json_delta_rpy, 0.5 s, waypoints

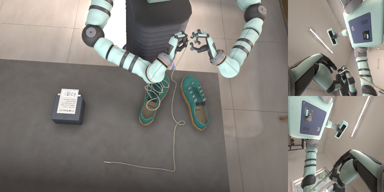R 412 -6 266, -24 96 -13, -49 0 87, 0, tips 15 32 90, 16 44 92, 6 37 56. L 431 -9 280, -38 -92 -13, 53 -10 -84, 7, tips 15 -25 90, 15 -54 92, 5 -36 62. Base. Camera 917 -356 1014, -36 14 -92, 23 97 6

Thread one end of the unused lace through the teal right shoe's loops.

{"right": {"position": {"x": 0.0, "y": -0.2, "z": 0.0}, "thumb": {"thumb_x": 0.1, "thumb_y": 2.9, "thumb_z": -1.6}, "index": {"index_x": 0.8, "index_y": -3.8, "index_z": -2.2}, "middle": {"middle_x": -0.1, "middle_y": 0.0, "middle_z": -0.3}}, "left": {"position": {"x": -5.8, "y": -9.2, "z": -3.0}, "rotation": {"roll": -0.2, "pitch": -1.3, "yaw": 0.7}, "grip": 0.00, "thumb": {"thumb_x": 0.0, "thumb_y": -4.0, "thumb_z": 0.0}, "index": {"index_x": 0.7, "index_y": 7.4, "index_z": 0.1}, "middle": {"middle_x": 0.0, "middle_y": -0.2, "middle_z": -0.5}}}
